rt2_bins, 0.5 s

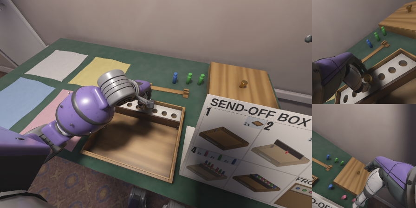R 447 -208 1143, 0 0 -100, 100 0 0, 96, tips 15 -12 123, 21 106 124, 4 106 125, -13 107 122. L 430 157 860, 2 -1 -100, -100 -3 -2, 35, tips 15 -22 125, 24 -72 125, 6 -71 125, -10 -40 66. Base. Head 18 55. Camera 166 22 1265, 54 18 -82, 31 -95 0

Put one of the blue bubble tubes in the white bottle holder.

0 128 128 128 128 128 128 0 128 128 128 128 128 128 128 128 128 128 128 128 148 120 154 128 128 125 164 128 128 128 128 128 128 128 128 128 128 128 128 128 128 128 128 128
